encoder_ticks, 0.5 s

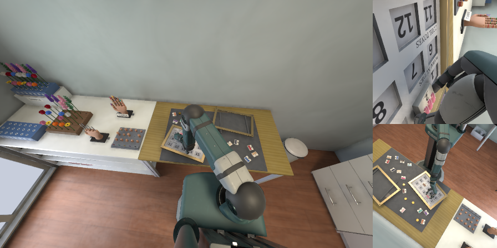R joints -33 78 104 -58 -60, 527 280 36, 71 -16 -69, 22 98 0, 26, tips 15 17 125, 15 72 126, 6 45 63. Torso joints 807. Base. Camera 11 181 967, 56 6 -83, 11 -99 0
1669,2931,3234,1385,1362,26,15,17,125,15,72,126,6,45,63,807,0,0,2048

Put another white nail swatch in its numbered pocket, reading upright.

1668,2933,3233,1383,1362,29,15,14,124,15,75,126,6,45,63,807,0,0,2048
